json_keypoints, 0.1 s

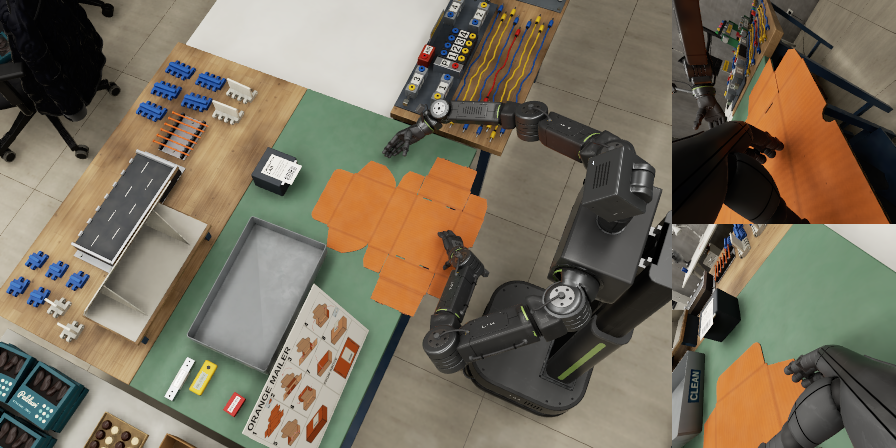R 685 -191 83, 9 99 -14, 75 -16 -64, 81, tips 13 -11 103, 18 89 104, 3 89 106, -11 90 102, -24 88 86. L 409 39 18, 36 9 -93, -31 95 -3, 81, tips 13 11 103, 18 -89 104, 3 -90 105, -11 -90 102, -24 -88 86. Base. Camera 266 788 1853, 25 -34 -91, -90 -44 -8
{"right": {"points": [674.7, -308.9, 100.2, 647.4, -182.6, 115.6, 723.2, -198.4, 51.4], "thumb": [12.6, -10.7, 103.2], "index": [17.7, 88.9, 104.3], "middle": [3.1, 89.4, 105.6], "ring": [-10.5, 89.9, 102.2], "little": [-23.7, 87.9, 85.7]}, "left": {"points": [365.4, 28.7, 129.2, 393.4, 87.2, 16.4, 424.6, -8.4, 19.5], "thumb": [12.6, 10.6, 103.2], "index": [17.7, -89.3, 104.2], "middle": [3.1, -89.8, 105.0], "ring": [-10.5, -90.1, 102.1], "little": [-23.6, -87.9, 85.7]}, "base": [0.0, 0.0, 0.000]}

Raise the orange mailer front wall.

{"right": {"points": [676.9, -307.1, 85.3, 654.0, -181.1, 108.8, 728.4, -195.5, 42.6], "thumb": [12.5, -10.3, 103.3], "index": [17.6, 89.0, 104.7], "middle": [3.2, 89.1, 105.5]}, "left": {"points": [348.8, 28.7, 109.8, 393.2, 87.2, 2.4, 423.6, -8.4, 10.0], "thumb": [12.6, 10.3, 103.3], "index": [17.8, -89.0, 104.3], "middle": [3.1, -89.2, 105.7]}}
